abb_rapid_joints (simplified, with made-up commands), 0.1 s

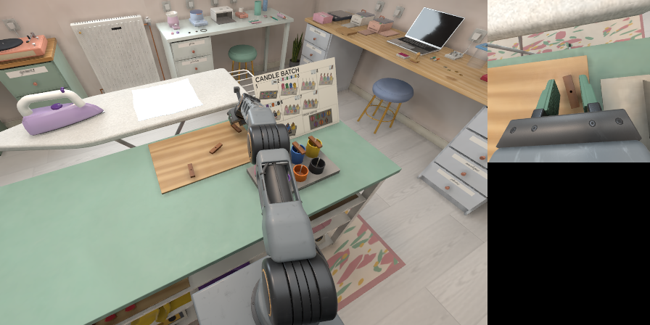R joints 19 68 45 26 32 141, 773 -199 65, 64 2 -77, 4 -100 0, 35. Torso joints 461. Base. Head -26 48. Camera 11 132 687, 60 -29 -74, -44 -90 0
MoveAbsJ [19.0,68.3,44.7,25.7,32.0,140.7], v10, fine, tool0;
g_MoveTo 35.4;
Set_torso [460.6];
Set_base [0.0,0.0,0.0];
Set_head [-26.0,48.0];

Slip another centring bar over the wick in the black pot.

MoveAbsJ [18.9,69.4,44.2,26.0,31.5,140.4], v50, fine, tool0;
Set_base [0.0,-0.1,0.0];
